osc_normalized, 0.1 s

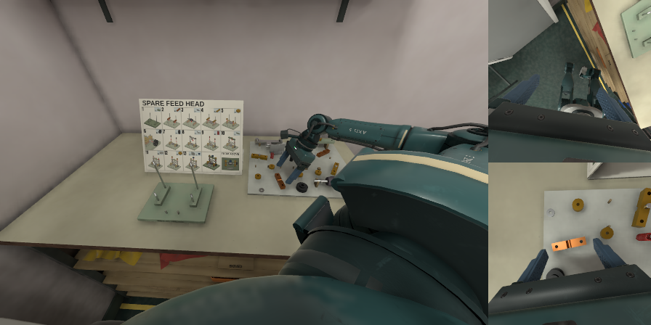R 326 -476 901, 22 35 -91, 85 -53 0, 87. L 305 177 1165, 0 0 -100, 0 -100 0, 110. Base. Head -42 40. Camera 92 -57 1328, 57 -51 -64, -67 -74 0

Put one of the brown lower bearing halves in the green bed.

[0.006, 0.016, -0.022, 0.000, 0.000, 0.000, -0.58, 0.000, 0.000, 0.000, 0.000, 0.000, 0.000, -1.00, 0.000, 0.000, 0.000, 0.000, 0.000]
